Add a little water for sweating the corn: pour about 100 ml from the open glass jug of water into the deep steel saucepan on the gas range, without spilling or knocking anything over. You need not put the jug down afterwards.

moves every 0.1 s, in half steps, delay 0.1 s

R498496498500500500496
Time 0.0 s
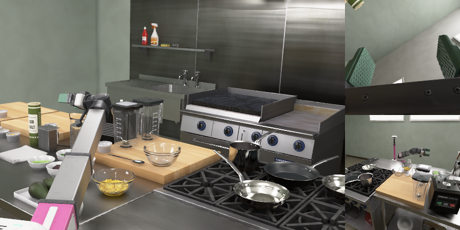C512 R386587695412507547454460420094e427591648

R496498500504500498500
R497500506507500491500
R495504512515498485500
R494506521522496478500
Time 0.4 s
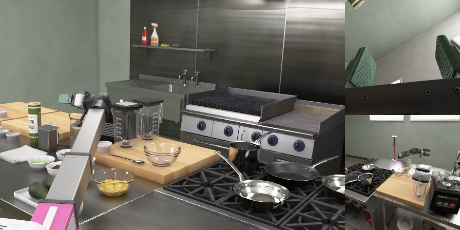C512 R386587696412509547453465419090e427591649

R492510527531496469500
R493514535539494462500
R491514539542492458500
R492514541542490456500
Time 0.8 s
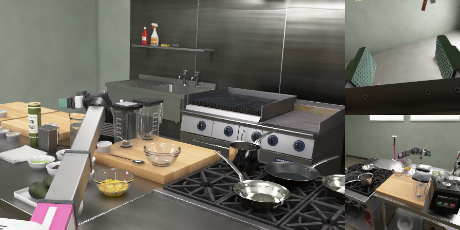C512 R385590703414518547452498412090e426589655

R491514539542488456500
R493516539542486456500
R494516541542484456500
R494514541542482454496
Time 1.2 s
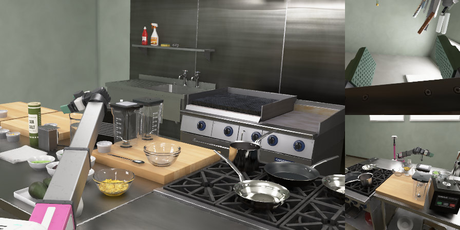C512 R384594712417531547466539414090e423587664

R492514541540482454500
R491514539540480456488
R491514539538478456500
R491514539538476456481
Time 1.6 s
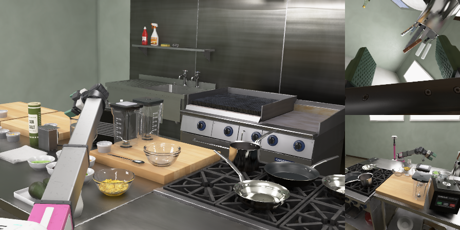C512 R383598721423543546496570428090e420585673

R492514541536474457500
R494516541536472457476
R496514541536470457500
R496514541534470455493
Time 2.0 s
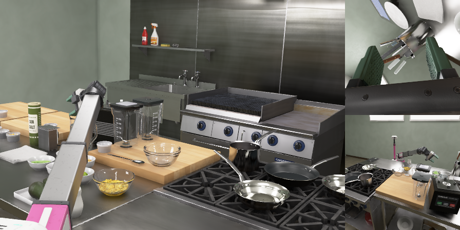C512 R381602729428553545528581449064e416583683

R494514541532468455500
R492514541532466457493
R492516541530466457500
R494516541528464457492
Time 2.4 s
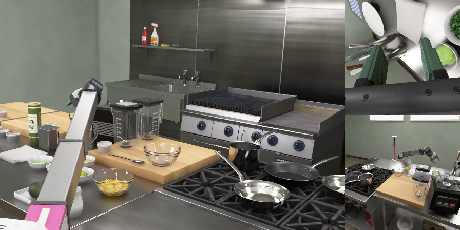C512 R381606739438566543566573484050e411581692

R494514541526462457500
R496514541526462457496
R496514541524460458500
R496516541522460458500
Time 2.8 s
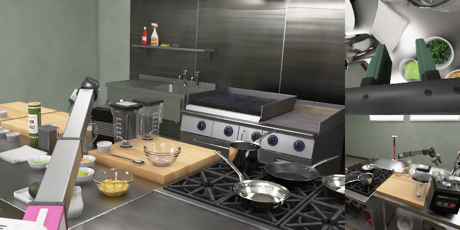C512 R380610748449575541586549517038e405580702

R494516541522458460500
R492516541520456460500
R493512539516458460500
R495510535515464465500
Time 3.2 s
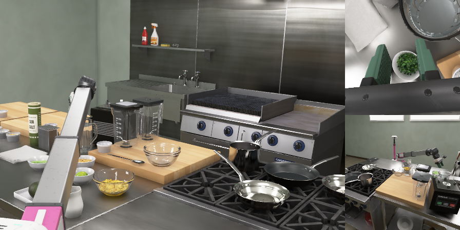C512 R379614757460583539585518550038e400580712

R499508528511468471500
R498508522508474477500
R497504516505480484500
R497502510505486488500
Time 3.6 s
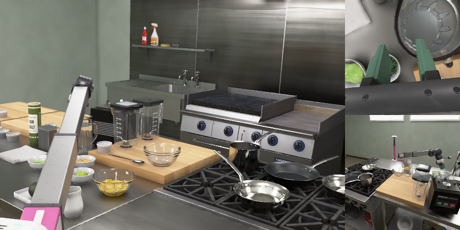C512 R379616762468587537574499567038e395580720

R497498506
R496498500502498498500
hold
hold
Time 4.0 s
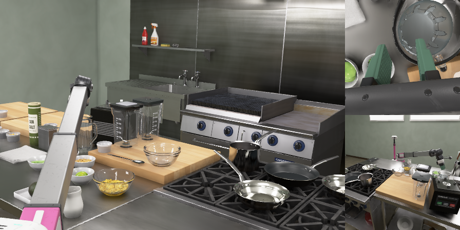C512 R378617764470588537569493572038e394580722

hold
hold
hold
R498492498
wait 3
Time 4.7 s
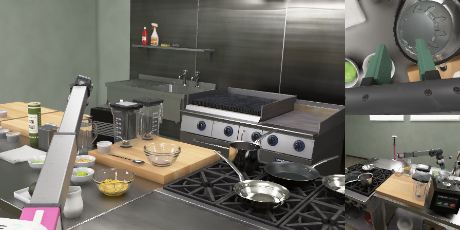C512 R378616764470588537569493572038e394580721

R492502503
R487508507500502500500
R479518514500504498500
R475526516500506498500
R475536516
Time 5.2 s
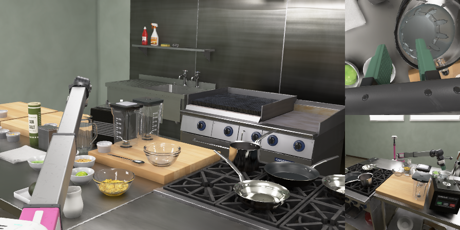C512 R376618766471588538570493571038e391582723

R483542514500502500500
R491540509
R494530503
R496522500
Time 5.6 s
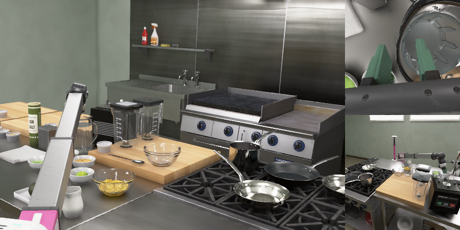C512 R372627769472588538572493569038e387590726

R498516500
hold
R498500498
R498496498500500500462
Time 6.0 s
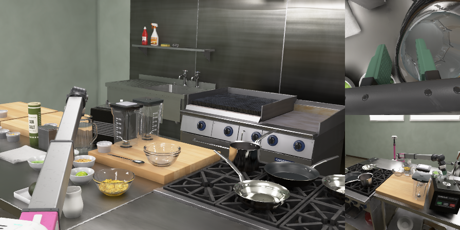C512 R372631769472588538572493569038e387593726

hold
hold
hold
hold
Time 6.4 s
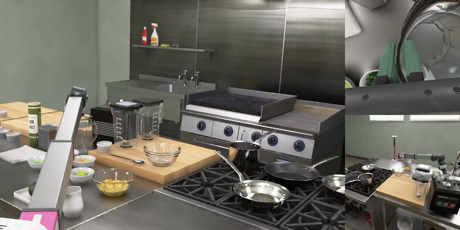C512 R372631769472588538572493569012e387593726

hold
hold
hold
R500488498
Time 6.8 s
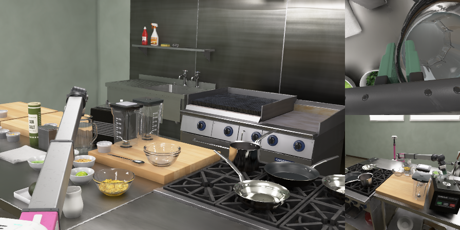C512 R372631769472588537572494569012e387593726

R500478496
R503460490502498500500
R506444479502492498500
R513448469506480495500
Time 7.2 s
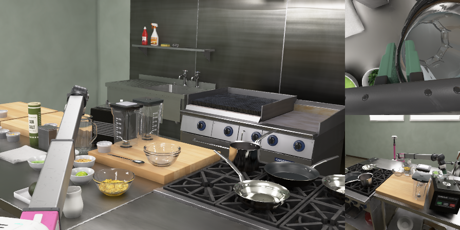C512 R372630769470588536571496570012e388592726

R514466461506470497500
R518488460506472495500
R517500464506476495500
R510500477508484497500
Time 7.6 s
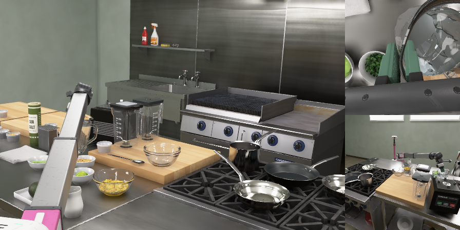C512 R375627761464589528555496583011e393588723

R507506489
R504510496
R500520500506500499535
R500520502
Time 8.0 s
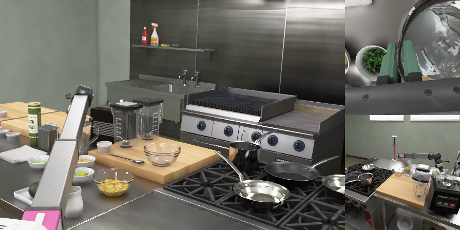C512 R376628758463589528551494586009e395591720

hold
hold
hold
R498488498
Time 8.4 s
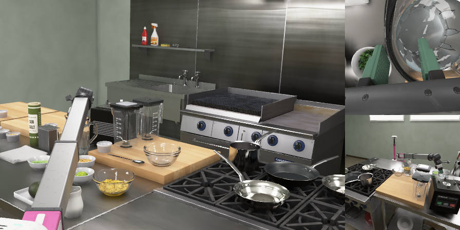C512 R377631759464588529551493586044e395593720

R498472498
R498448498
R500432498500504502500
R504434500498520502500
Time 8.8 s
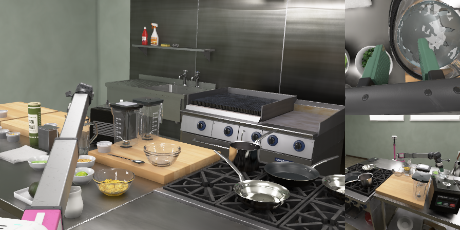C512 R376624759463588530551493585044e395588720

R510450501498536502500
R514470503498548502500
R518482502498554504500
R518492504498556504500
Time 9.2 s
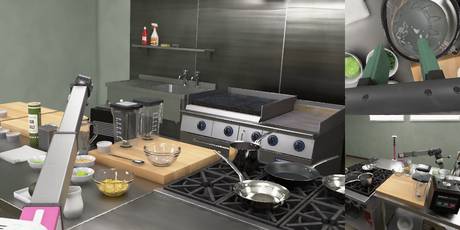C512 R379615760471588537573495568044e395579717

R518496504498556504500
R518498502498556504500
R520498500498556504500
R520498500498556502500
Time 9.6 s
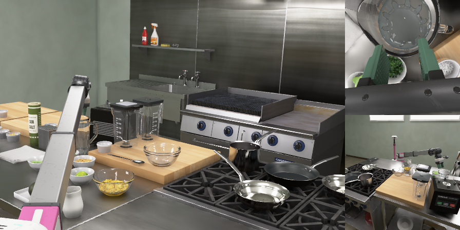C512 R384615761485588545594499533044e392579714

R520496502498556502500
R520496500498556504500
R520498500498558504500
R520498500498558504500
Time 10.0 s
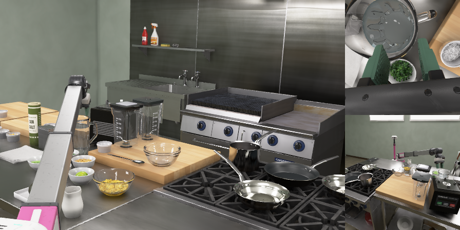C512 R388615761502588547600502492044e389578714

R520498498498556504500
R520496498498556504500
R520496498498556502500
R516496499498550502500
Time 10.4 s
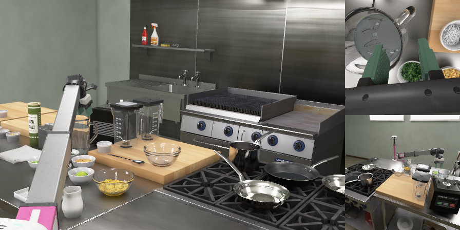C512 R393615761518589541588504452044e386578716

R514498497498542502500
R510498497498532502500
R506496497498520502500
R500496498500510500500
